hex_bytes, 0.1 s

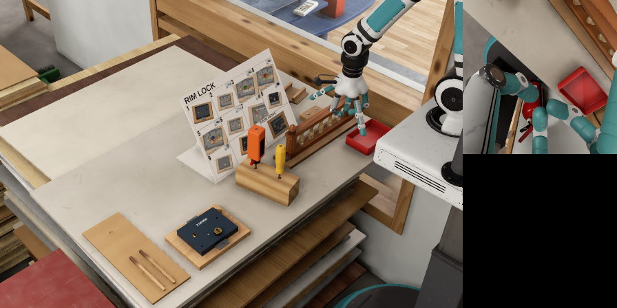R 349 1086 1486, -2 100 0, 82 1 58, 15, tips 0 -16 132, 112 -36 129, 9 12 133, -9 13 133, -112 -36 130. Base. Camera 1303, 0 64 77, 100 0 0

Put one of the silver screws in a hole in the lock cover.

9308B48327FA7FC945E6A800800800800800800800800800800800800800800800800800800
